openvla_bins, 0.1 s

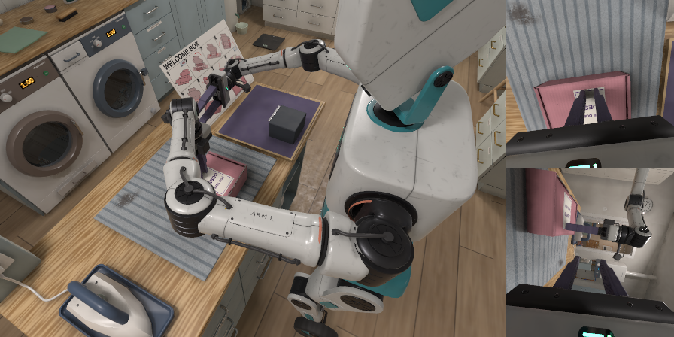R -177 -177 904, -41 77 -48, -5 -55 -83, 50. L -168 13 882, 2 61 79, 43 -72 55, 20. Base. Camera 791, -2 -61 -79

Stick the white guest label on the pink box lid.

128 128 128 128 128 128 100 128 127 112 128 128 128 100 128 128 128
